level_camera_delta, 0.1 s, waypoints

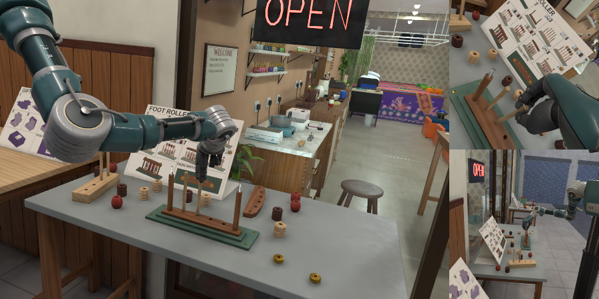R -34 352 905, -4 99 10, -11 -10 99, 2, tips 15 37 124, 24 54 125, 6 53 125, -10 41 60, -21 40 55. Base. Camera 504, 3 28 96, 100 -9 0

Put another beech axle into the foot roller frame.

R499507500499500499498t501503499i499496498m500498499r500499499l500501499 B500499500
